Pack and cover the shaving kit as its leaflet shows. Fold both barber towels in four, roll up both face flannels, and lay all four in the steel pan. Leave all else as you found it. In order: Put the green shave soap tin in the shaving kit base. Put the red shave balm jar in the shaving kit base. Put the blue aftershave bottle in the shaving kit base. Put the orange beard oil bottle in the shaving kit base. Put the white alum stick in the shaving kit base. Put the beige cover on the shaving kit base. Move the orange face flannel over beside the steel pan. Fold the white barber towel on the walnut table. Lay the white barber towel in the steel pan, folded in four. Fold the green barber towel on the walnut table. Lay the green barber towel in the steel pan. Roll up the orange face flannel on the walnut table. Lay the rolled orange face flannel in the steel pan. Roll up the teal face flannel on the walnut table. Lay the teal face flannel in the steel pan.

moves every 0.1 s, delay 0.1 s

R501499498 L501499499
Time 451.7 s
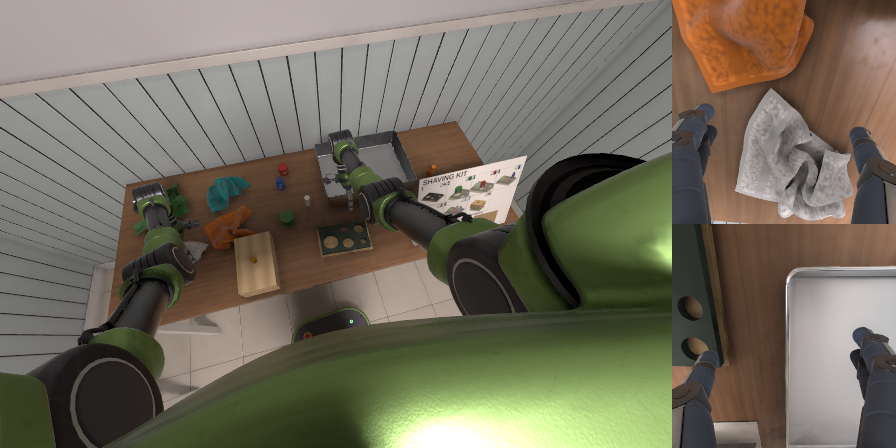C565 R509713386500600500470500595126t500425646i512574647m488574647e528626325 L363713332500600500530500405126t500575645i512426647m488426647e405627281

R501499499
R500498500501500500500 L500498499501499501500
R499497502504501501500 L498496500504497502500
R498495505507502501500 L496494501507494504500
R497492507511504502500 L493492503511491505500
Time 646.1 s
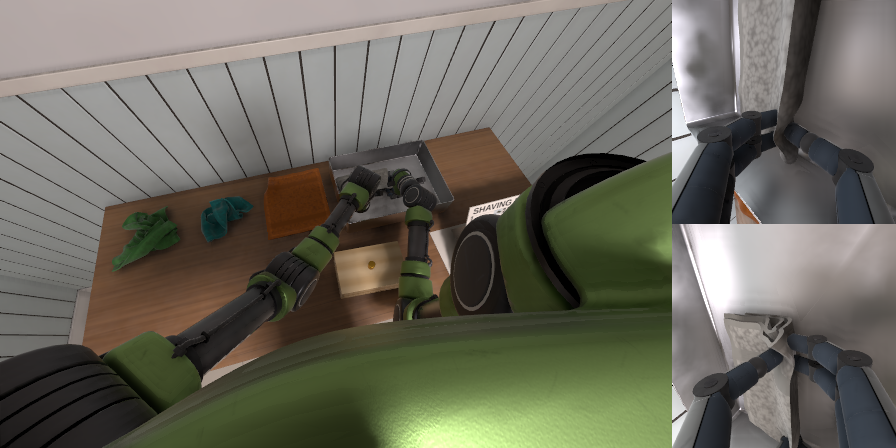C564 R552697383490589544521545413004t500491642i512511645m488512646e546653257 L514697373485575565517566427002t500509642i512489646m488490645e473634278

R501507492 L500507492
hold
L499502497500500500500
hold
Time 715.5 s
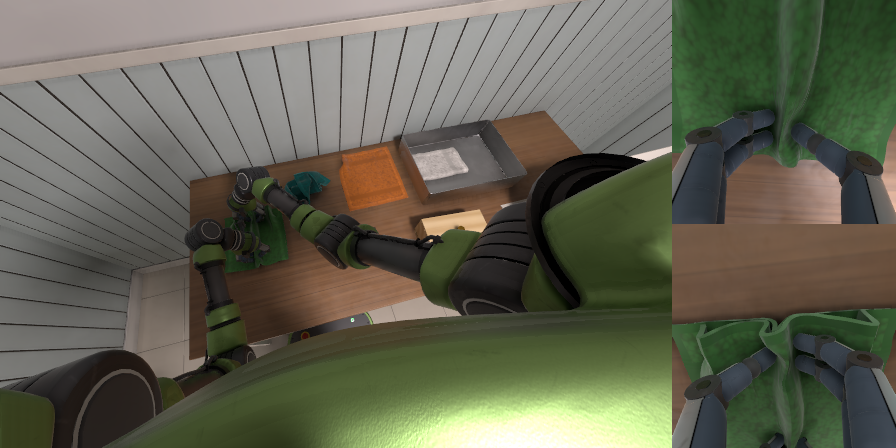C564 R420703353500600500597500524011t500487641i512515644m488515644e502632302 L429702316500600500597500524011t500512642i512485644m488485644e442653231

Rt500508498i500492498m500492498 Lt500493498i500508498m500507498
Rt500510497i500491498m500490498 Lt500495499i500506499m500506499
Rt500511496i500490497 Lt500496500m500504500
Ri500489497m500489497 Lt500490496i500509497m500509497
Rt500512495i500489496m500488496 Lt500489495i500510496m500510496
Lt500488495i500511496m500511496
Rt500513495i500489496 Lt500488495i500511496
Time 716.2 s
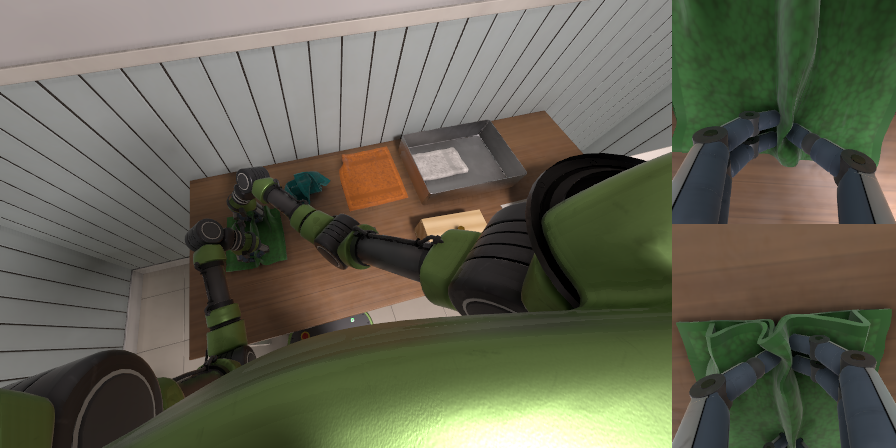C564 R420702353500600500597500524006t500489642i512512644m488513644e502632302 L429703316500600500597500524004t500510642i512489644m488489644e442653231

R501502500
Lt500487494i500511496m500511496
Rm500488496
Ri500488496
hold
Rt500513494 Lm500511496
Rm500487496
Li500511496
hold
Rt500514494
hold
Ri500488495
Rm500487495
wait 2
R501501500 L501500499
R501498500 L501498499
R501491500500501500500 L501491499500501500500
R502483500 L501483499i500511496m500511496
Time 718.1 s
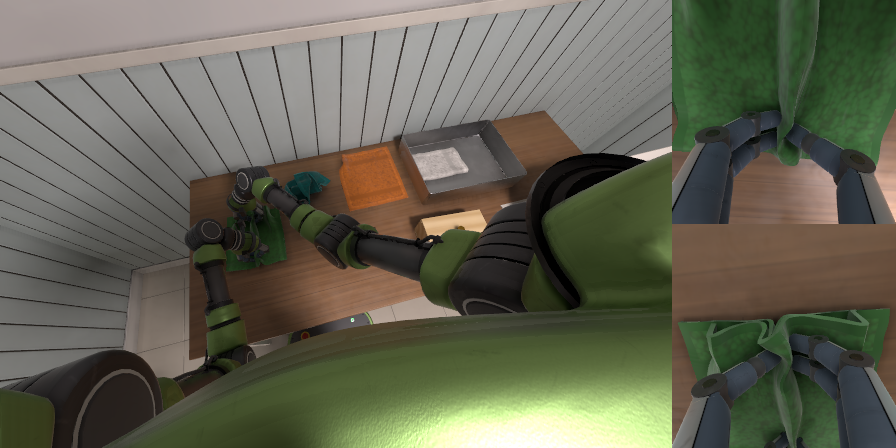C564 R420702353500600500597500524006t500489642i512512645m488512645e502632302 L429702316500600500597500524003t500509642i512490644m488490644e442653231

R503474500501502500500 L502474499501502500500
R504467501 L504467500
R506464502 L507464502502501501500t500487494m500511495
R508463504500501500500 L509463503502501501500
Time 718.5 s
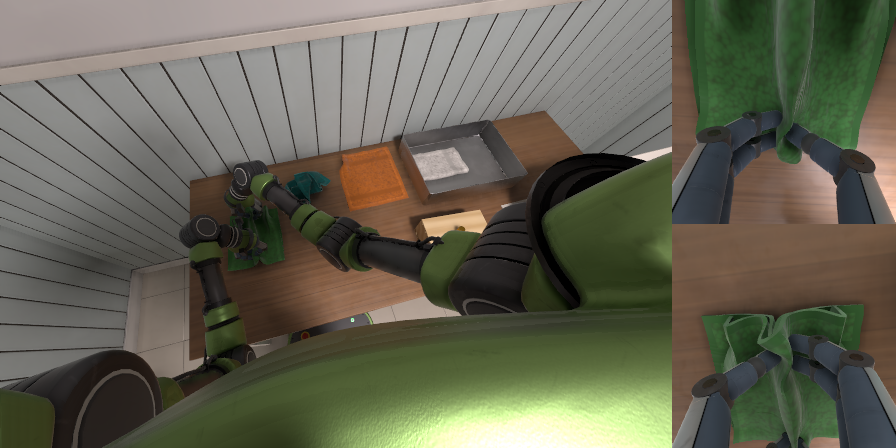C564 R421693353500600500598500522005t500489642i512512645m488512645e504634300 L430693316499600501598500522002t500509642i512490644m488490645e442653232

R510463506 L510463505503500501500
R512463507 L511464506503500501500i500511495
R513464508 L513465507503500501500
R515465509 L515466508504500501500
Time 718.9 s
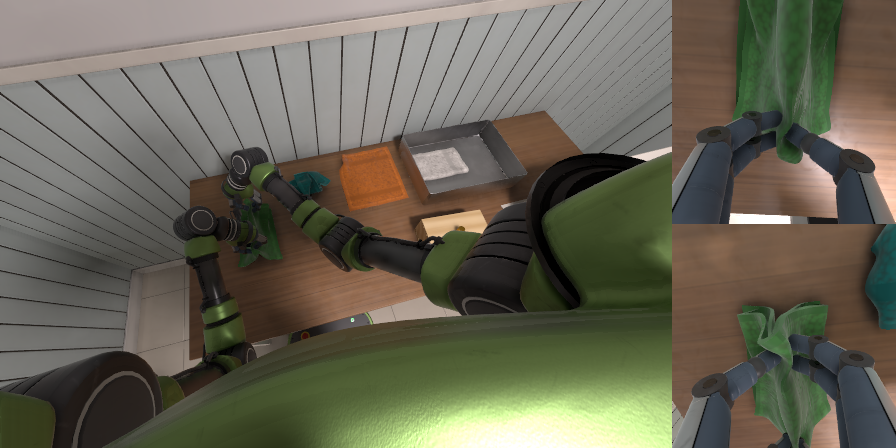C564 R424683355500600500598500521005t500489642i512512645m488512645e505634301 L432683318498600504598501522002t500509642i512490645m488490645e441653233

R517466510 L517467509504500501500
R518468510 L518468510504500501500
R517471510 L518471509504500501500
R515475509 L516475508504500501500
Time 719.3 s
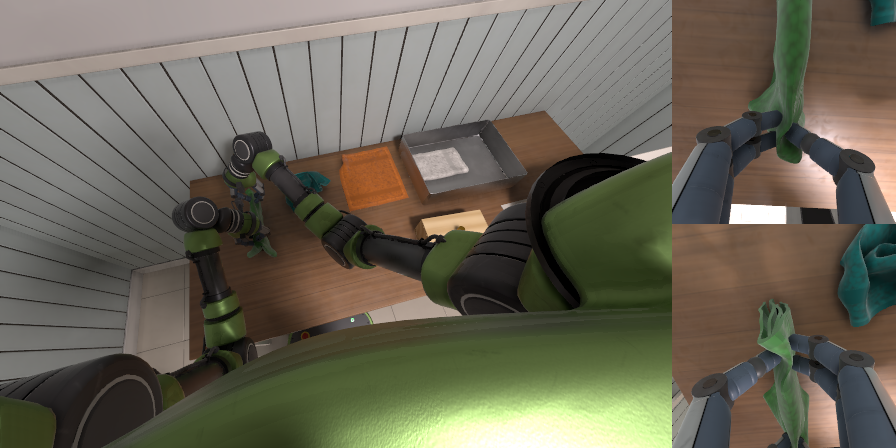C564 R429672358500600500598500522005t500489642i512512645m488512645e507634303 L438672322497600509598501522002t500509642i512490645m488490645e441653237

R511482507 L512482506
R508488504 L508488504
hold
L502496500
